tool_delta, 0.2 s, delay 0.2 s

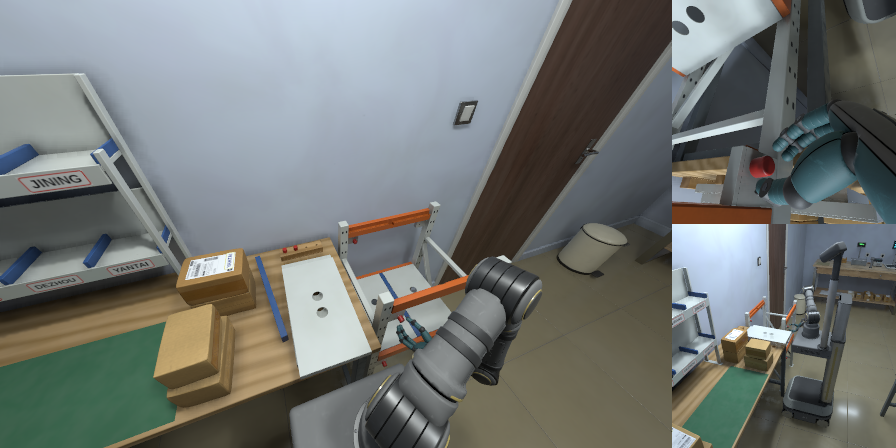R 219 693 352, -56 -14 81, -47 86 -17, 29, tips 12 18 104, 18 61 105, 4 60 106. Base. Camera 711, 0 63 78, 100 0 0

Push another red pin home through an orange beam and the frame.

R496499487500500500500t500500500i500500500m500500500 B500500500
